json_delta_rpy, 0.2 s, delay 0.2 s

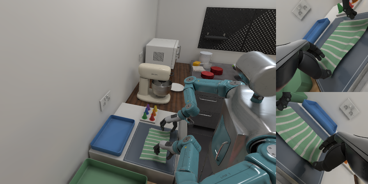R 411 -116 46, 10 1 -99, 99 8 10, 44, tips 15 17 124, 21 76 126, 4 76 125. L 412 89 46, 10 -3 -99, -95 29 -11, 44, tips 15 -17 125, 21 -76 126, 4 -77 126. Base. Camera 412 643 776, 23 -83 -51, -96 -29 2

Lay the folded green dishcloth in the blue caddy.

{"right": {"position": {"x": 0.1, "y": -0.6, "z": 3.4}, "rotation": {"roll": -0.2, "pitch": 0.3, "yaw": 0.0}}, "left": {"position": {"x": 0.1, "y": -0.4, "z": 4.1}, "rotation": {"roll": 0.3, "pitch": 0.3, "yaw": 0.0}}}
